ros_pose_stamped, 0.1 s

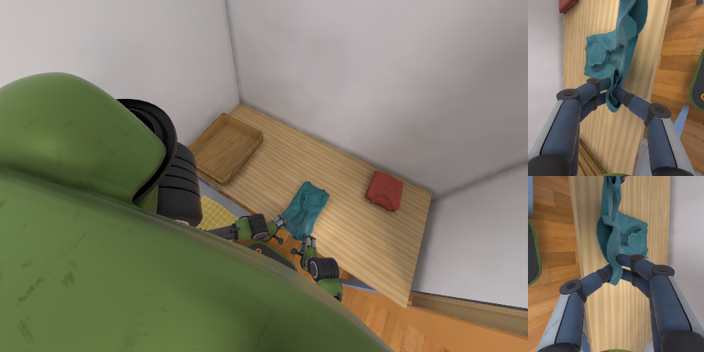R 285 -63 141, 66 35 -67, 71 3 71, 0, tips 0 -4 141, 12 9 145, -12 9 144. L 287 66 140, 69 -28 -67, -71 -3 -71, 0, tips 0 2 141, 12 -11 146, -12 -14 144. Base. Camera 83 35 1021, 38 25 -89, 55 -84 0
right_pose: {position: {x: 0.2852, y: -0.0632, z: 0.1412}, orientation: {x: 0.586, y: 0.701, z: 0.375, w: 0.153}}
right_gripper: {position: 0.0000}
right_thumb: {thumb_x: 0.0000, thumb_y: -0.0038, thumb_z: 0.1412}
right_index: {index_x: 0.0115, index_y: 0.0086, index_z: 0.1448}
right_middle: {middle_x: -0.0115, middle_y: 0.0093, middle_z: 0.1439}
left_pose: {position: {x: 0.2867, y: 0.0656, z: 0.1402}, orientation: {x: -0.619, y: 0.673, z: -0.365, w: 0.173}}
left_gripper: {position: 0.0000}
left_thumb: {thumb_x: 0.0000, thumb_y: 0.0024, thumb_z: 0.1410}
left_index: {index_x: 0.0115, index_y: -0.0105, index_z: 0.1456}
left_middle: {middle_x: -0.0115, middle_y: -0.0141, middle_z: 0.1442}
base: {forward: 0.0000, left: 0.0000, turn_left: 0.000}

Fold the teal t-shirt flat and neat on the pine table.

right_pose: {position: {x: 0.2819, y: -0.0636, z: 0.1451}, orientation: {x: 0.586, y: 0.701, z: 0.375, w: 0.153}}
right_gripper: {position: 0.0005}
right_thumb: {thumb_x: 0.0000, thumb_y: 0.0092, thumb_z: 0.1341}
right_index: {index_x: 0.0115, index_y: -0.0050, index_z: 0.1387}
right_middle: {middle_x: -0.0115, middle_y: -0.0010, middle_z: 0.1392}
left_pose: {position: {x: 0.2830, y: 0.0657, z: 0.1446}, orientation: {x: -0.619, y: 0.673, z: -0.365, w: 0.173}}
left_thumb: {thumb_x: 0.0000, thumb_y: -0.0099, thumb_z: 0.1334}
left_index: {index_x: 0.0115, index_y: 0.0061, index_z: 0.1382}
left_middle: {middle_x: -0.0115, middle_y: -0.0050, middle_z: 0.1402}
base: {forward: -0.0002, left: 0.0001, turn_left: 0.000}
